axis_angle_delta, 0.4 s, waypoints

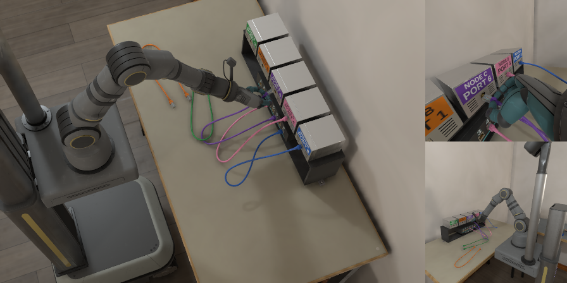R 610 -16 947, 80 24 -55, 30 -96 0, 2, tips 16 28 91, 15 49 93, 5 37 53. Base. Camera 130 -761 2351, 17 42 -89, 94 -35 2

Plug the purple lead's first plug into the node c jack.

position: 0.7 0.0 0.0; gripper: 0.0; thumb: 0.4 2.6 -2.1; index: 0.7 -2.7 -2.5; middle: 0.0 0.0 0.0
